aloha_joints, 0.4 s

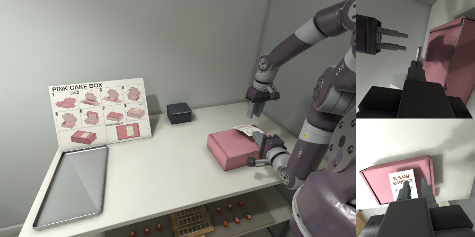R joints -13 53 20 61 0 43 10, 566 -76 1026, 4 1 -100, 4 -100 -1, 28. L joints -44 54 71 56 35 -86 -89, 472 -33 989, 98 -16 -9, -9 2 -100, 0. Torso joints 886. Base. Camera 15 412 1418, 82 -22 -53, -26 -96 -1
[-0.771, 0.942, 1.248, 0.972, 0.612, -1.498, -1.560, 0.00, -0.222, 0.932, 0.350, 1.065, 0.000, 0.748, 0.179, 0.30, 0.886, 0.000, 0.000, 0.000]

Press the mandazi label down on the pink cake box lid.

[-0.786, 1.055, 1.211, 0.904, 0.628, -1.476, -1.554, 0.00, -0.307, 1.031, 0.342, 0.996, -0.005, 0.720, 0.260, 0.30, 0.886, 0.000, 0.000, 0.000]
